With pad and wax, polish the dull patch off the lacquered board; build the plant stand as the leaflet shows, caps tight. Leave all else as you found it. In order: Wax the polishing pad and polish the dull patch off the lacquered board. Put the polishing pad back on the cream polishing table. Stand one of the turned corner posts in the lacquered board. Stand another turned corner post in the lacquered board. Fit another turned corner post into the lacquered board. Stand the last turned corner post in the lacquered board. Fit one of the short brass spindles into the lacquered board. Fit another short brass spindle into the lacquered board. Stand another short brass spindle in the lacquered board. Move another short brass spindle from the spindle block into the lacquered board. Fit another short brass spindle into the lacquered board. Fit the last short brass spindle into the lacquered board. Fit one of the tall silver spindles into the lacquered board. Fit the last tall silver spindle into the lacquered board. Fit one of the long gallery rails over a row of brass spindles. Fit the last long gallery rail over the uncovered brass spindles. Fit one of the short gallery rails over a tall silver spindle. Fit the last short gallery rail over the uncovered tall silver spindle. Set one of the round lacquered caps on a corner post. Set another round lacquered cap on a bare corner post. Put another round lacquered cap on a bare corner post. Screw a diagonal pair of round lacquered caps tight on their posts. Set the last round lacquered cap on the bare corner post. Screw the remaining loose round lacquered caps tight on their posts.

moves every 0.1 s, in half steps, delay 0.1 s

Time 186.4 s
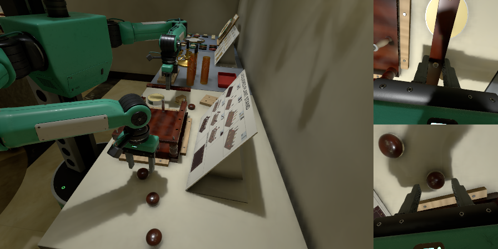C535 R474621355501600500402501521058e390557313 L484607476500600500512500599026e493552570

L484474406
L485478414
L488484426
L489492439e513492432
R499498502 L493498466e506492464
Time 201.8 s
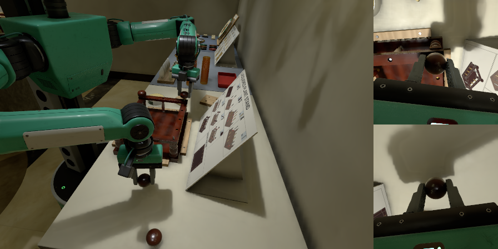C535 R478618343501600499401501485038e389556313 L506601447501600500593499464039e502544539

R463464553502418501500e489484496
R460464554500416500500e492486499
R461466552500416500500e494488498 Le499498497
R458468553499416502500e494494498
R459464556499418502500e500486500
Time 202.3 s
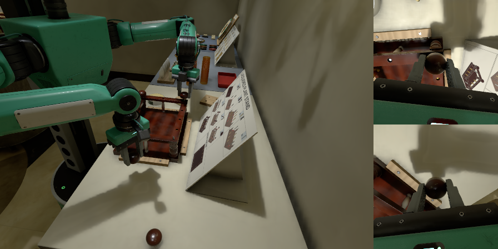C535 R467610356501600499441500419038e385552312 L506602448501600500593500464039e502544539

R456468559500416500500
R456468561502416501500
R452468564502420501500
R450472565500428500500
R454488558500452500500
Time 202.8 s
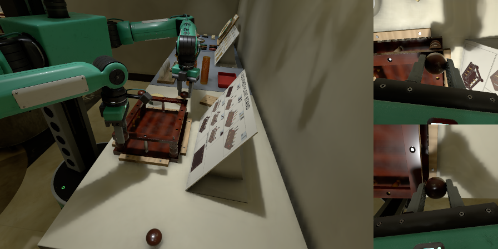C535 R456601372501600500516500401038e384549312 L506601447501600500593499464039e502543539

R465504547499476502500e512496502
R480508527
hold
hold
hold
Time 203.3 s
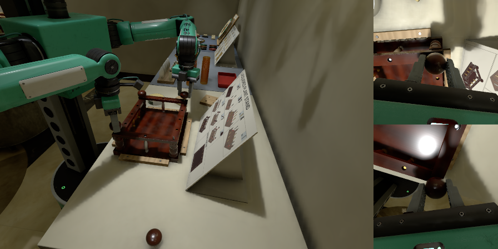C535 R448601382500600500539499408038e386548313 L506602447501600500593499464039e502543539

R499502502 L497502501
R501508503 L499506502
R499510502 L499510502
R499510502 L499510502
R497510501 L499510502
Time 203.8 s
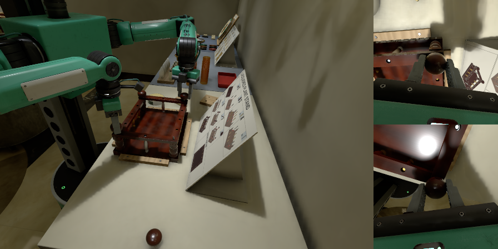C535 R448603382500600500539499408038e386549313 L506603447500600500593500464039e502544539

R497510501 L499508502
hold
hold
hold
R499502502 L499502502
R499506502500506500500 L499506502500508500500
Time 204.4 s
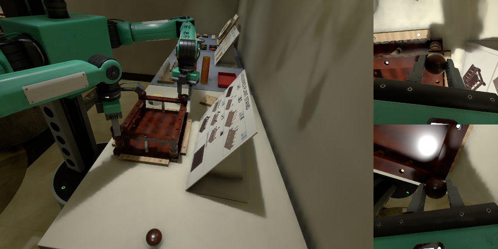C535 R448604382500600500538500408038e386550312 L506605447501600500593499464039e502545539

R499504502500544500500 L499506502500546500500
R497502501500584500500e502498501 L500502500500586500500e501506496
R497502501500602500500 L500502500500604500500
R497502501500606500500 L500502500500610500500
R497502501500606500500e500498500 L500502500500610500500e501508496
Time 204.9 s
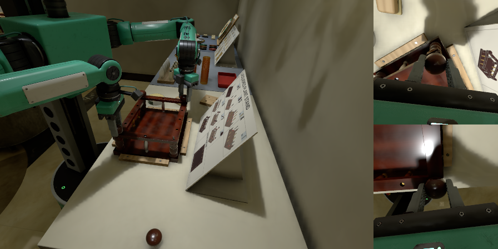C535 R448605382501600499488500401038e386550312 L506606447501600500562500421039e502546539

R497502501500606500500 L500502500500610500500
R497502501500606500500 L499502502500608500500
R497502501502606501500e500496500 L497502501500608500500e500508500
R497502501502606501500 L497502501500610500500
R497502501500608500500 L497502501500610500500e501504498
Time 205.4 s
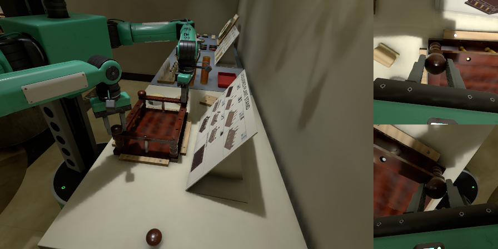C535 R448605382501600500411500455038e386549312 L506606447501600500466500406039e502548539

R497502501500608500500 L497502501500610500500
R497502503500606500500e502498501 L497502501500610500500
R497502503499606502500 L497502501500610500500
R497502503499606502500 L497502503500610500500e501506498
R497502503500606500500e500496500 L499502504500610500500
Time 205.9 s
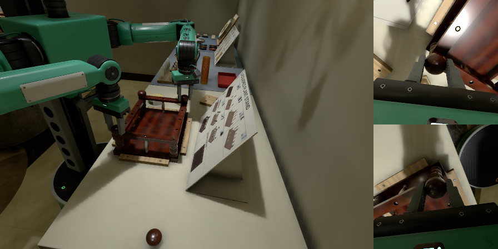C535 R448605382501600500414501551038e386548312 L506606446501600500402501480039e503550538

R499502504500606500500 L499502504500610500500
R499502504501606503500 L499500504500610500500e501506498
R499502504502606501500 L499500504500610500500
R499502504500608500500e502494501 L499500504500610500500
R499502504502606501500 L499500504500610500500e500502500
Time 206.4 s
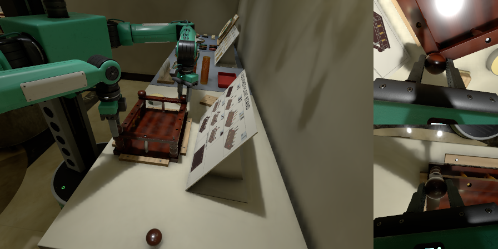C535 R448605382501600499495501600038e386547313 L506606447501600500432501573039e503551539

R499502504502606501500 L499500504500610500500
R499502504502606501500 L501500504500608500500
R499502502502608501500e504496501 L501500504500608500500e497506501
R501502503502606501500 L501500504500608500500
R501502503500606500500 L501500504500608500500
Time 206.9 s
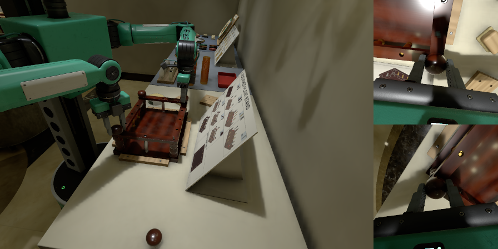C535 R448605382501600499581500559038e386546313 L505606447500600500528500596039e503552539

R499502502500606500500 L501500503500608500500e500500500
R499502502500606500500e500494500 L501500503500608500500
R499502502500600500500 L501500503500602500500
R499502502500564500500 L499500502500564500500
L499500502500522500500
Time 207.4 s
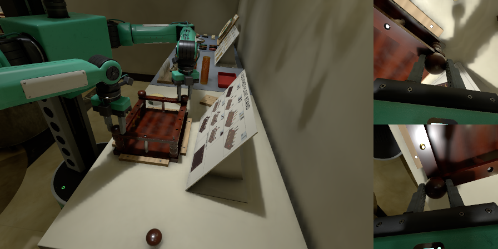C535 R448605382501600499594499466038e386544313 L506606447500600500596500528039e503552539

R499502502500504500500
hold
R499502502500500500512 L499500502500500500512
hold
hold
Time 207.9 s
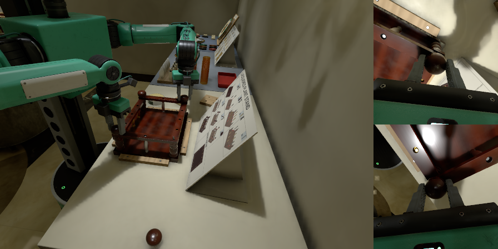C535 R448605382501600499590499457041e386544313 L506606448501600500598499519049e503552539

hold
R497496501500492500500 L497498501500492500500
R497496501500454500500 L497498501500454500500
R497498501500412500500e502502501 L497498501500412500500
R497500501500392500500 L497498501500392500500e500496500
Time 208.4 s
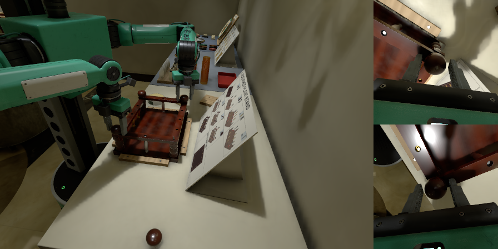C535 R448605382500600499595499470050e386545313 L506606448500600500594500533051e503553539

R499498504500390500500 L498498499500390500500
R499498502501390498500 L498498499500390500500
R497498501501390498500 L498498499500390500500e501498498
R497498501500388500500 L499498502500388500500
R497498501500388500500 L499498502501388498500e500492494
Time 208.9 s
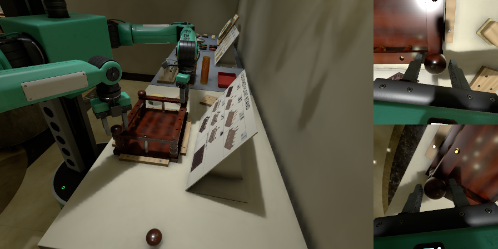C535 R448605382501600500575500566050e386546313 L506606447500600500521500598051e503552539

R497500501500390500500e500502500 L499500502500388500500
R498498499501390498500 L498496499500390500500
R497496501501388498500 L498498499500390500500
R497498501500388500500 L500500500500388500500e501496498
R499498502498390499500 L500498500500390500500
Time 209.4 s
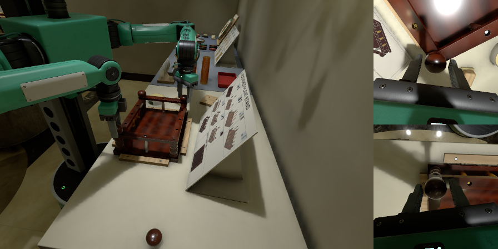C535 R448605382500600500479500598050e386547313 L506606447501600500425501567051e503551539

R499498502501390498500 L499498502500390500500
R498498499500390500500e500504500 L499500502500390500500e500498500
R498498499500390500500 L499498502500388500500
R499498502500390500500 L499496502499390502500e499492496
R499498502500388500500 L499496502499390502500
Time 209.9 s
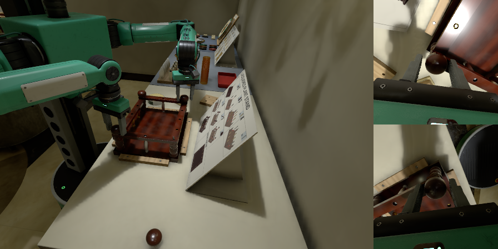C535 R448605382500600500405500532050e386548312 L506606447501600500405501469051e503549539

R499496502500388500500e501500498 L499498502500390500500
R499498502501390498500 L499500504500390500500
R499498502501390498500 L497498503500390500500
R499498502500390500500e504502501 L497498501500388500500e501494498
R500498500498390499500 L497498501500390500500
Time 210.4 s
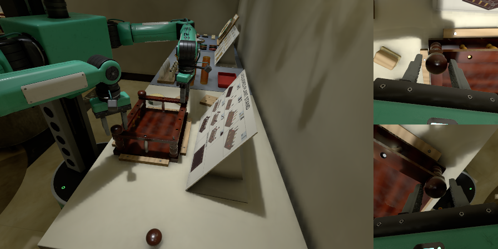C535 R448605382501600500425501434050e386550312 L506606447500600500479500402051e502548539

R499498502498390499500 L499498502500390500500
R499498502500388500500 L499498504500388500500e499494496
R499498502500388500500e504504501 L499498502500388500500
R497498501500390500500 L497496501500390500500
R497498503500396500500 L497498503500396500500
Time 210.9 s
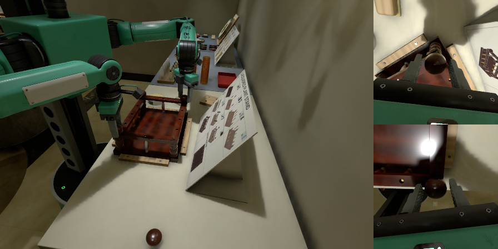C535 R448605382501600500520500402050e386550312 L506606447500600500574500433051e502546539

R499498502500436500500e504500501 L497500503500436500500
L497498501500478500500
R499498502498496499500
R497500501500500500460 L497498501498500499460
R497498501500500500460 L499500502498500499460
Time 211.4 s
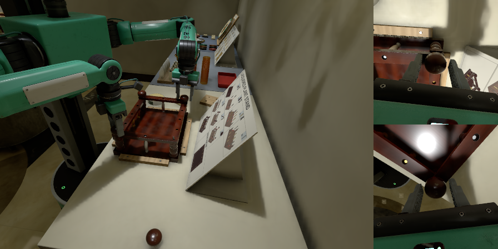C535 R448605382500600500564499423050e387550312 L506605447500600500597500476051e502545539

R497498501500500500460 L499500502500500500460
R499498502500500500490 L499500502500500500490
R497498501500508500490 L499500502500508500490
R497498501500548500490 L499500502500546500490
R497498501500588500500 L499500502501588498500e501506498
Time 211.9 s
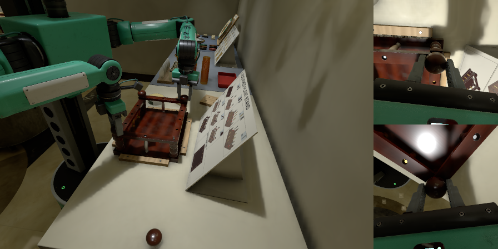C535 R448605382500600500563500422039e386551312 L506605447500600500597500474039e502545539

R497498501500606500500e503494503 L500500500501608498500
R497498501500612500500 L500500500500612500500
R497498501500612500500 L499500502500612500500e501508496
R497498501500610500500 L499500502500612500500
R497498501500610500500e500492500 L499500502500612500500
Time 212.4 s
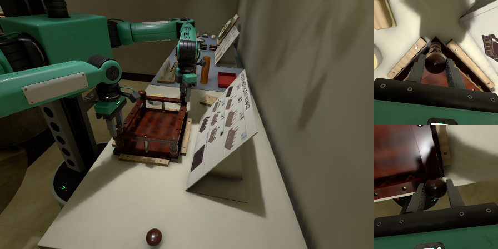C535 R448605382501600500473500404039e386550312 L506606447500600500536500407039e502547539

R496498501499612502500 L499500502500610500500e501504498
R495498502499612502500 L499500502500612500500
R495498502500612500500 L497500501498612499500
R497498503500610500500e502496501 L499500502498610499500e501508496
R497498503501610503500 L499500502500610500500
